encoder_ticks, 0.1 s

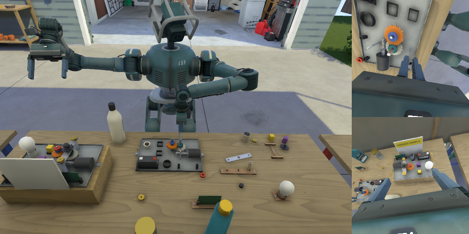R joints 115 86 -66 100 -87 92 -169, 426 -467 408, 72 7 -69, 10 -100 0, 110. L joints 103 27 -101 112 -81 81 -6, 382 58 107, 0 0 -100, -100 0 0, 11. Torso joints 324. Base. Camera 1108 22 743, -79 1 -61, 0 100 2
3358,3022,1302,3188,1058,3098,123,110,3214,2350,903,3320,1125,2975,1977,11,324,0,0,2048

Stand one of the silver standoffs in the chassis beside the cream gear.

3358,3022,1302,3188,1058,3098,123,110,3182,2347,879,3321,1082,2948,1984,8,324,0,0,2048
